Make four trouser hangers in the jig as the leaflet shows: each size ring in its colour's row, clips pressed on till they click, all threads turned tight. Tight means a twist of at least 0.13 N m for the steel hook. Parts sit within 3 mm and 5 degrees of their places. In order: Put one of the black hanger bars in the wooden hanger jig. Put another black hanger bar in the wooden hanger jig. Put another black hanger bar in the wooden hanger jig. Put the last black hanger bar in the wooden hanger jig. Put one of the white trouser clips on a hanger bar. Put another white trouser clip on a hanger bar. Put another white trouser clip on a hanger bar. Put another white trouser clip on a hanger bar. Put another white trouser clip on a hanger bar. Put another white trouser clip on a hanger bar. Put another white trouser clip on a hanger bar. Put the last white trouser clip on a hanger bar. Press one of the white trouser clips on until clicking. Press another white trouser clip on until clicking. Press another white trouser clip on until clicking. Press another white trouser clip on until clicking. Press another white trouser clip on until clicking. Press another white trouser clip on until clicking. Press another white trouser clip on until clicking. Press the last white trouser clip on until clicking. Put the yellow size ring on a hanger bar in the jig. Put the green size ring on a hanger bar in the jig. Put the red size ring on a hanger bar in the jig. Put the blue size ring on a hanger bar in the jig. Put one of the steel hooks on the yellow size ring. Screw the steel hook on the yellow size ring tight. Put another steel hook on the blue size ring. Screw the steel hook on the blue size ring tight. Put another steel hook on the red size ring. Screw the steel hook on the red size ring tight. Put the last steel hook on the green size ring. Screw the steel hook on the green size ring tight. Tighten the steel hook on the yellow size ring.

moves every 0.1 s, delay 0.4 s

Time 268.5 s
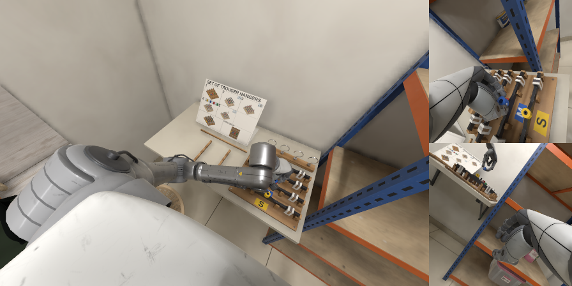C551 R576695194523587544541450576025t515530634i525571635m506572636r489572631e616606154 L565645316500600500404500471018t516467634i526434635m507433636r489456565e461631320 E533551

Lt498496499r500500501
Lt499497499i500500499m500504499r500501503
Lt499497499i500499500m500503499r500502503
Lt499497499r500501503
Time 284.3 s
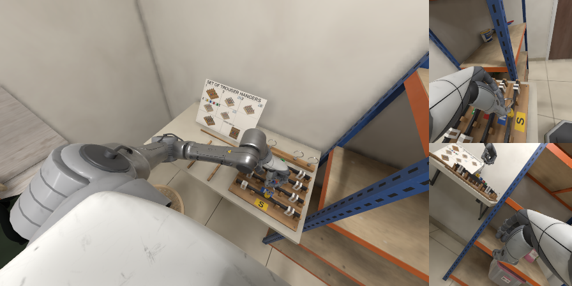C551 R576695194523587544541451577025t515530634i525571635m506572636r489572631e616606153 L560642308501596472400499495000t519455623i520444624m507451568r489453561e451618336 E533551

Lt501487494
Lt501487493
Lt501487493
Lt500490495i501507496
L498500500t500497499i500503499
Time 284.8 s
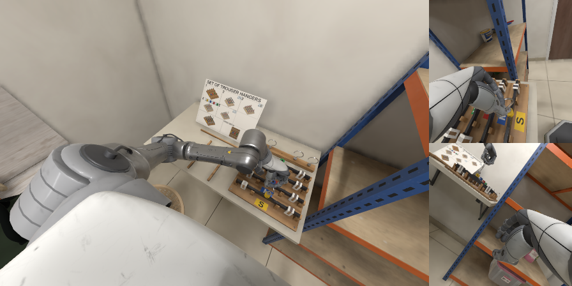C551 R576695194523587544541451577025t515530634i525571635m506572636r489572631e616606153 L560642308501596472400500495000t519455623i520444624m507451568r489453561e451618336 E533551

Lt500501500i500499500
L499501499501501500500
L499501499503502501500t500501500i500499500
L500504499508506503500t500501500i500498500
L501507498513510506500t500503500i500497500
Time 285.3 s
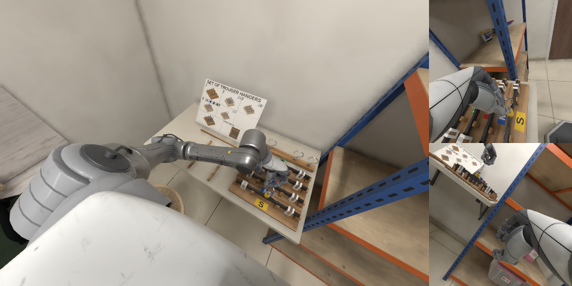C551 R576695194523587544541451577025t515530634i525571635m506572636r489572631e616606153 L560642308501596472400500495000t519456623i519444624m507451568r489453561e451618336 E533551

L501511497517514508500t499507500i499493500m500501504r500502503
L501512496519517508500t498510499i498490499m500502507r500503507
L501507497513521505500t499507499i499493499m500502508r500503507
L500501498505526502500t500503499i500497500m500500507r500501506
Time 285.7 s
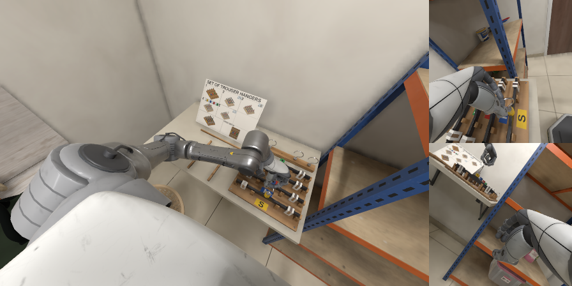C551 R577695194523587544541450577025t515530634i525571635m506572636r489572631e616606153 L560644308496598480400497501000t518457623i520442624m507451568r489453561e453617337 E533551

L498499499500538500500t500499500m499500505r500500504
L498499499499549500500r500500503
L499498500499554500500m500500502e525463520
L499498499499555500500
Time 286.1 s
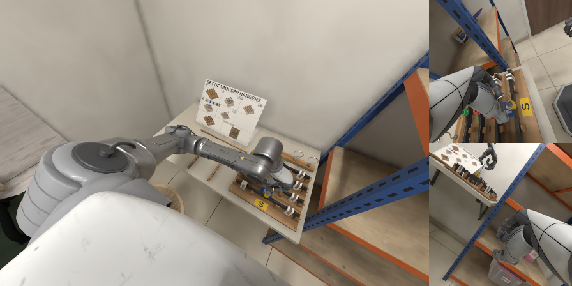C551 R576695194523587544541450576025t515530634i525571635m506572636r489572631e616606153 L560648308485599505405485527008t517467622i518432623m507453576r489457567e463611342 E533551

L499498497498554500500i499501500
L498497497499555500500
L498497498499555501500
L498498498499555501500
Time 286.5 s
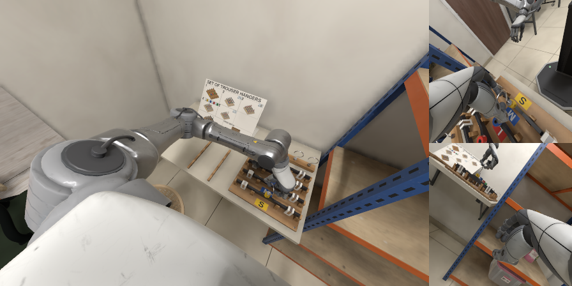C551 R576695194523587544541451577025t515530634i525571635m506572636r489572631e616606153 L561648307492599514446484583007t517465622i519432624m507453580r489457571e470596351 E533551

L498499498499555501500i500501500
L498498499500555500500
L497498499500555500500
L497499499500553501500e532480490
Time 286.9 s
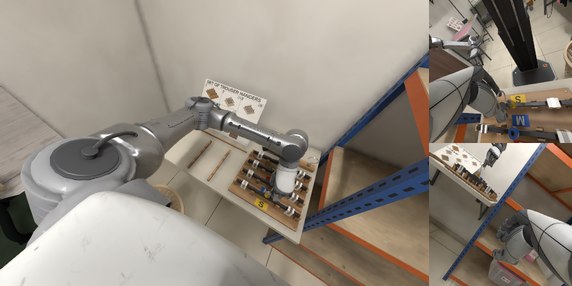C551 R576695194523587544541450577025t515530634i525571635m506572636r489572631e616606153 L561648307504599515522484596007t517465622i518432624m507453580r489457571e485586353 E533551

L498499499500543501500e528474493
L499498499501530501500
L499496499501505500500
L498493499500480500500t500501500
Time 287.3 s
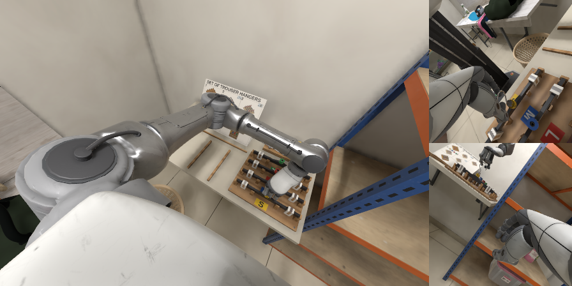C551 R576695194523587544541451577025t515530634i525571635m506572636r489572631e616606153 L560648307514599507585485550006t517465622i518433624m507453580r489457571e499580349 E533551

L498489500500459500500
L499487500500446500500
L500487500500441500500
L500490500499440499500
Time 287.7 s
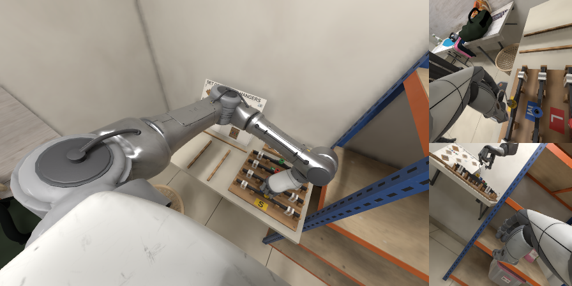C551 R576695194523587544541450576025t515530634i525571635m506572636r489572631e615607153 L560647307514599504596485525006t517465622i518433624m507453580r489457571e506573348 E533551

L500494500499439499500
L500498501500439499500e457518509
L500499501500439499500
L499499501499439499500
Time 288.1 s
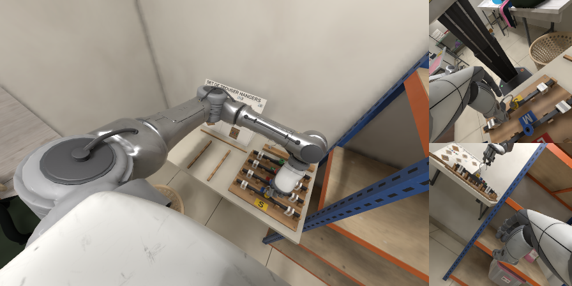C551 R576695194523587544541451577025t515530634i525571635m506572636r489572631e616607153 L561642307507599514550485585007t517466622i518433624m507453580r489457571e496575352 E533551

L499499501499439499500
L498500500500440499500e468536489
L498500500501439499500
L498500500501439498500
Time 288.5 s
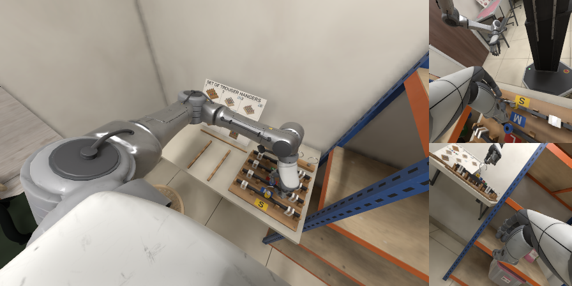C551 R576695194523587544541451577025t515530634i525571635m506572636r489572631e616606153 L561641307493599515465484592007t517466622i518433624m507453580r489457571e479582356 E533551

L499501500501439498500
L498504500501441499500
L498512500501452499500
L498519500501467500500
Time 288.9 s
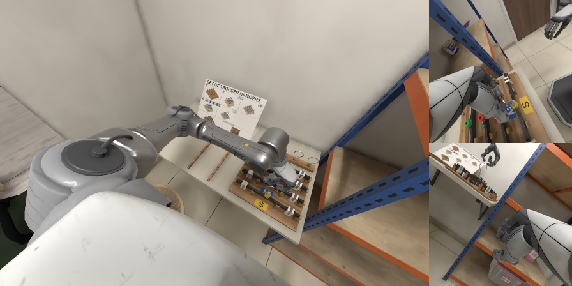C551 R576695194523587544541451577025t515530634i525571635m506572636r489572631e616607153 L560642308484599504406483530007t517466622i518433624m507453580r489457571e467595352 E533551

L498514500501493500500
L499505499501519500500
L499501499501541500500
L499500499500554500500
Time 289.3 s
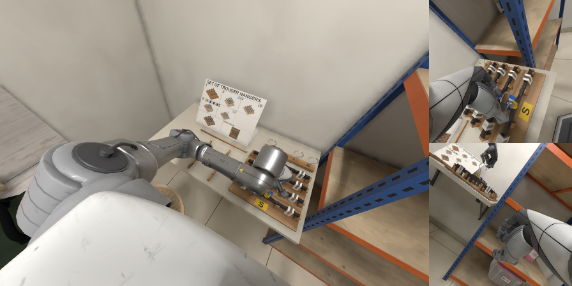C551 R576696194523587544541451577025t515530634i525571635m506572636r489572631e616606153 L560645308486599492411484457007t517466622i518433624m507453580r489457571e467613340 E533551

L499499499499560499500
L500498499499560499500
L500498499499560499500t500499500
L500497498499561500500
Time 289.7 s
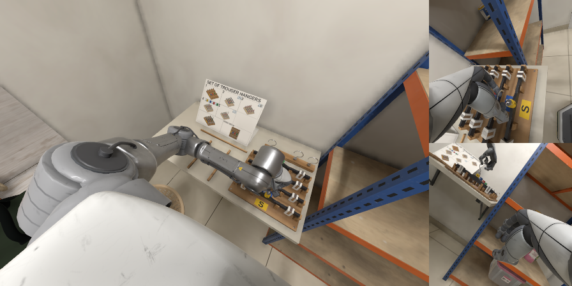C551 R576695194523587544541450577025t515530634i525571635m506572636r489572631e616607153 L560649308484599499402484490007t517466622i518433624m507453580r489457571e465611342 E533551

L499497498498561500500e537462509
L499498498498560500500
L498498497499561500500
L498497497499561501500
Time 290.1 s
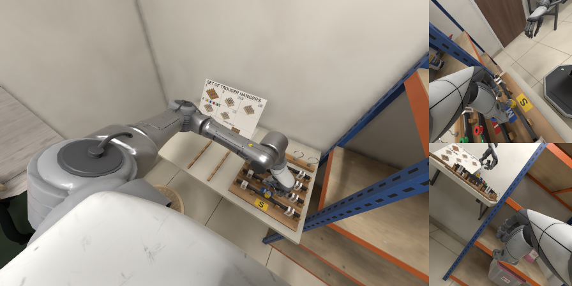C551 R576695194523587544541450577025t515530634i525571635m506572636r489572631e616607153 L561649307489599512430484570007t517466622i518433624m507453580r489457571e469590354 E533551

L498498498499561501500
L498499498500561501500
L497498499500561501500e541482485
L497498499501559501500
